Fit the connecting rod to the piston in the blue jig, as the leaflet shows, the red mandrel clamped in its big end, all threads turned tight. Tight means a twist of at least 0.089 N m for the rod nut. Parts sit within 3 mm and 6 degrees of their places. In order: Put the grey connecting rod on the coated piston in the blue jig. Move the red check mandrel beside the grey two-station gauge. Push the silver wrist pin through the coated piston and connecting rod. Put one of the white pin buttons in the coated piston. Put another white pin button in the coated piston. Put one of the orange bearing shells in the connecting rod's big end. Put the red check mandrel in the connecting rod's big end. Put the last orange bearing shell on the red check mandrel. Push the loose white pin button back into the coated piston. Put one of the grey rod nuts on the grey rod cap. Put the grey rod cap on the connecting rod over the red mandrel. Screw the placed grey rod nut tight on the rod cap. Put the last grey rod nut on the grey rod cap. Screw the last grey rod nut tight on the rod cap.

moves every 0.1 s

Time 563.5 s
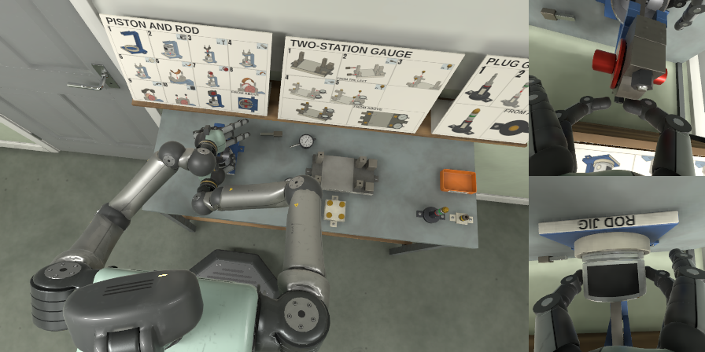C574 R463816353512550586401502513077t500448645i523578645m500543645r477577645e530735299 L466774363507569572401511499014t500517629i523399631m500485631r477401632e394764287

Lt500498500i500498498m500503500
Lt500500501m500505500
Rt500515499 Lt500501500m500505500
Lt500501500m500505500
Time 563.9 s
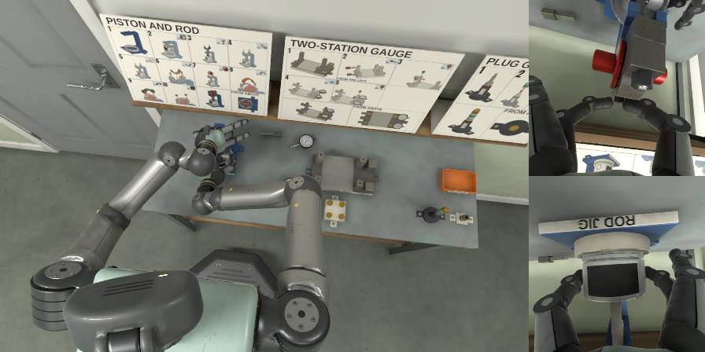C574 R463816353512550586401502512077t500448645i523578645m500543645r477577645e530735299 L466774363507569572401511499011t500517629i523400631m500488631r477401632e394764287

Lm500505500
Lm500505500
Rt500514500 Lt500499499m500501499
Lt500496498i500499499m500504497r500498498
Li500501501r500501500
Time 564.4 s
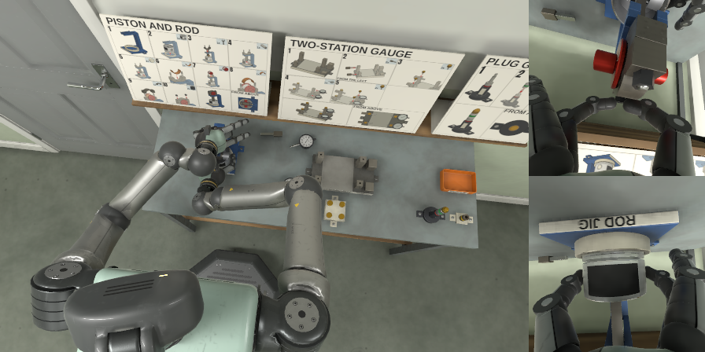C574 R463816353512550586401502512077t500448645i523578645m500543645r477577645e530735299 L466774363507569572401511499008t500517629i523400631m500492631r477401632e394764287

Lt500495499i500502502m500505497r500501501
Lt500495498i500503502m500507496r500502501
Rt500515499 Lt500495498i500504503r500501501
L500499499500504500500i500504503m500509495r500503502
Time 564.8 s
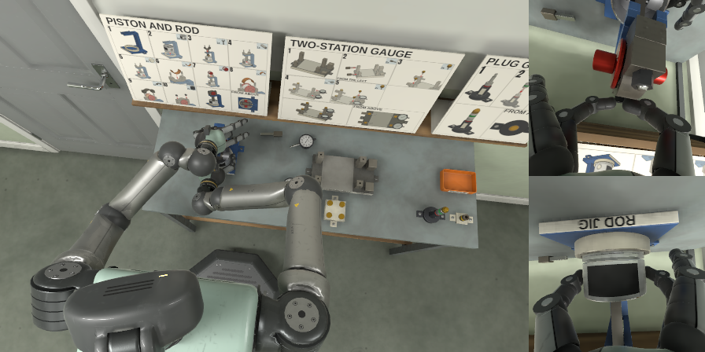C574 R463816353512550586401502513077t500448645i523578645m500543645r477577645e530735299 L466774363507569572401511500007t500516629i523404635m500491631r477404635e394764287

L499500500500517500500t500494497i500507505r500506504
L498500500500529500500m500510494r500505504
Rt500514500 L497500499499534500500t500493497i500507504m500511494r500506504
L498500500499536500500i500506504r500506504
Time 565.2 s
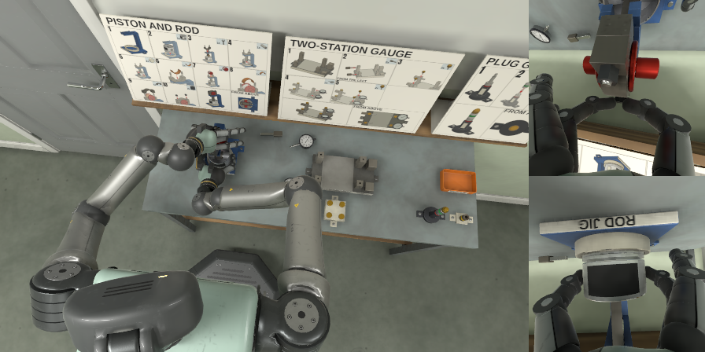C574 R463816353512550586401502513077t500448645i523578645m500543645r477577645e530735299 L466774363536570562409510540007t500516629i523412640m500491631r477410639e380760289

L498500501500536500500i500506503r500503502
L499500501500535500500i500506503r500503502
L500501502500535500500
L500501502499531500500i500505502
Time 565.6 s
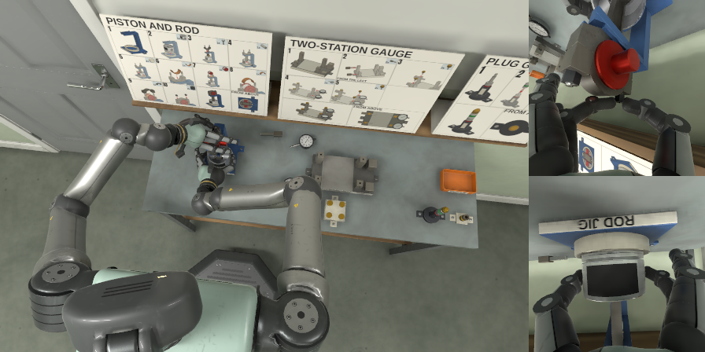C574 R463816353512550586401502513077t500448645i523578645m500543645r477577645e530735299 L466774363562569537441510580007t500516629i523418643m500491631r477414642e369752292

L501500501499517500500
Li500504502
hold
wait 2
Lt500496498m500508496
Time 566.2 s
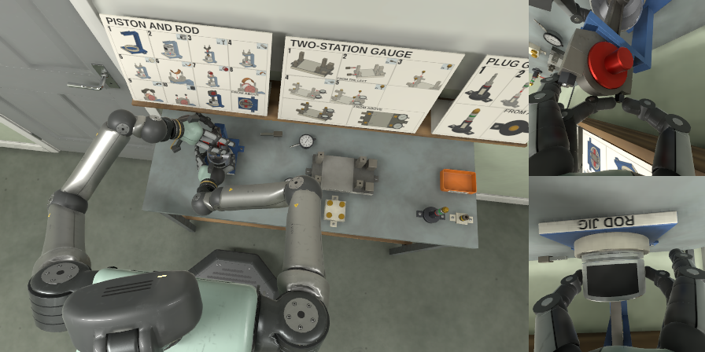C574 R463816353512550586401502512077t500448645i523578645m500543645r477577645e530735299 L465774363565570530449510585007t500516629i523422645m500491631r477414642e368749295

Lt500499499m500502499
Lt500501500m500499500
hold
Lt500502500m500499500
Lt500502500m500499500
L501500499t500504500m500497500
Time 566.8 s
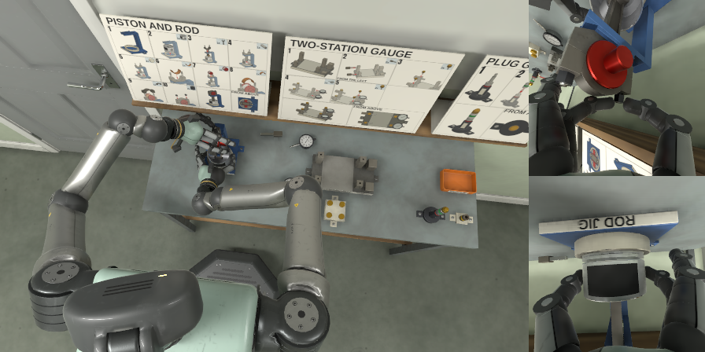C574 R463816353512550586401502513077t500448645i523578645m500543645r477577645e530735299 L466774363565570530449511585011t500518629i523422645m500489631r477414642e368749295

Lm500496500
Lt500501500
Lt500499500
Lt500498500i500488493m500498500r500492494
Lt500498500i500484491r500491494
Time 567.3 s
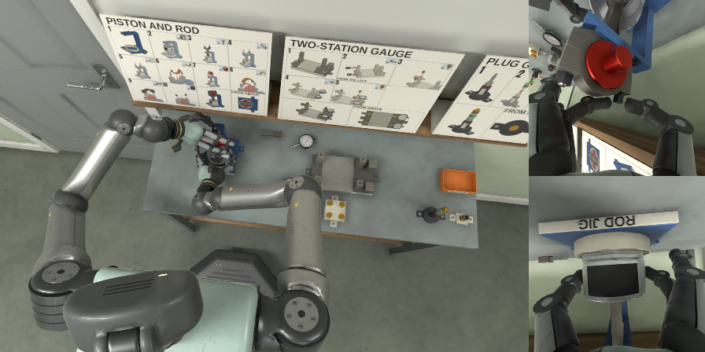C574 R463816353512550586401502513077t500448645i523578645m500543645r477577645e530735299 L466774363565570530449511585016t500519629i523421644m500486631r477414641e368749295

Rt500515499 L501499499500495500500t500498500i500483490r500490493
L502499498500477500500i500485490r500490492
L503499496501461500500i500490492r500494495
Rt500514500 L504499495501455500500i500493494r500493494
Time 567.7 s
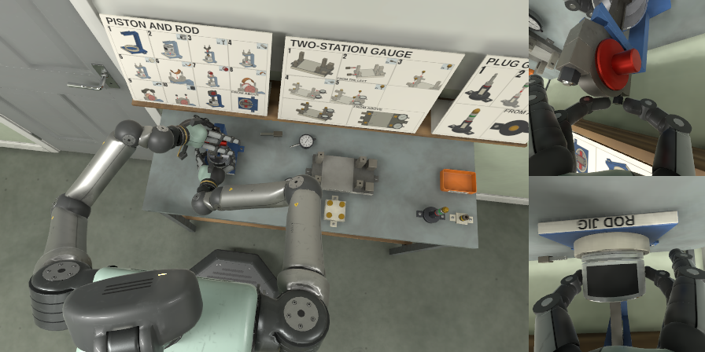C574 R463816353512550586401502513077t500448645i523578645m500543645r477577645e530735299 L466775364553570549425511565015t500517629i523401632m500485631r477404635e370753291

L504498496500454500500e545523497
Rt500515500 L505497498501453500500r500496496e566527494
L505497498501459501500r500498498e564522491
L503498497501476501500r500498498e538510495
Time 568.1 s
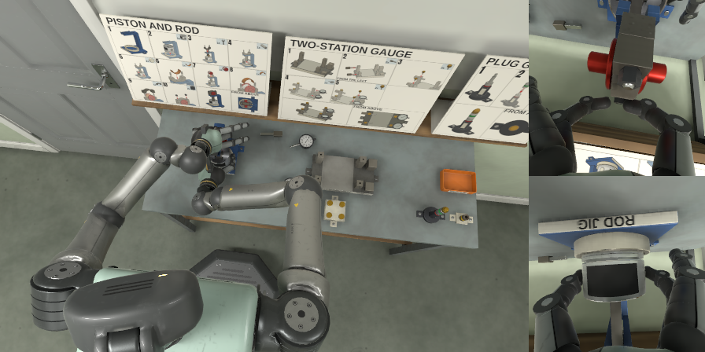C574 R463816353512550586401502513077t500448645i523578645m500543645r477577645e530735299 L466775364513570570401511507015t500517629i523398629m500485631r477400632e393764287

L501498497501491501500r500497498
Rt500515499 Lt500499500r500496496
Rt500514499 Lr500498498
L500499499500500500500
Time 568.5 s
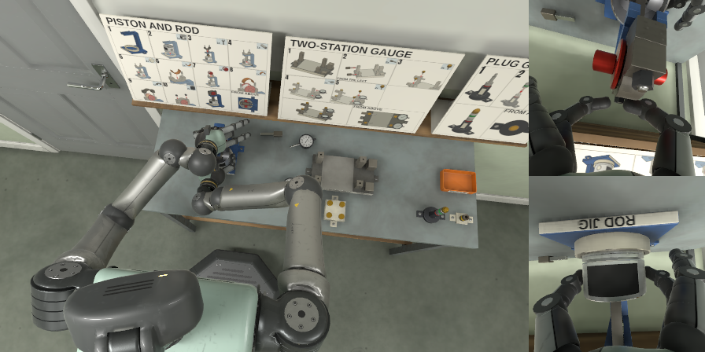C574 R463816353512550586401502513077t500448645i523578645m500543645r477577645e530735299 L466774363507570572401511499015t500517629i523398629m500485631r477398630e396765287

hold
Rt500515500
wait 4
Rt500515499
hold
hold
Rt500514500
hold
hold
Rt500515499 Lm500503500
Lm500505500
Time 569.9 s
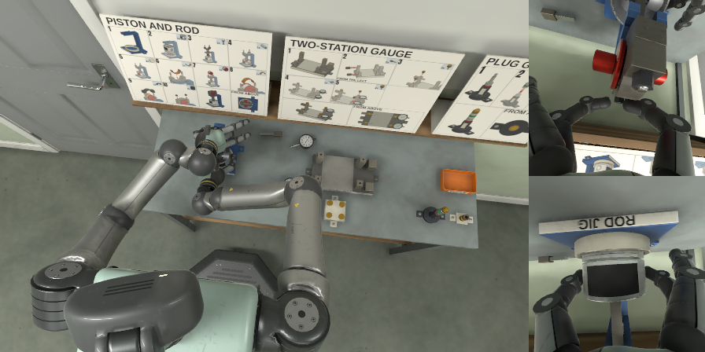C574 R463816353512550586401502513077t500448645i523578645m500543645r477577645e530735299 L466774363507570571401511499014t500517629i523398629m500485631r477397629e396765287

Lm500505500
Rt500514500 Lm500505500
Lm500505500
L500499499500502500500m500505500
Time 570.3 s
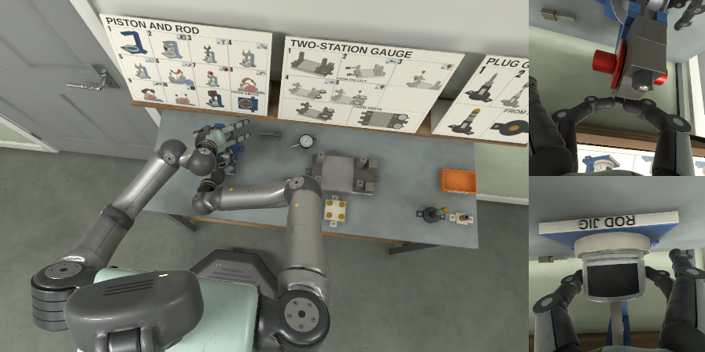C574 R463816353512550586401502513077t500448645i523578645m500543645r477577645e530735299 L466774363507570571401511499009t500517629i523398629m500491631r477397629e396765287

Rt500515500 L499499500500515500500m500501500
L498499500500528500500t500497498i500501501m500504497r500502502
Rt500515499 L496500500499533500500t500495498i500504504r500506505
L496500500499535500500t500494498i500506505m500505497
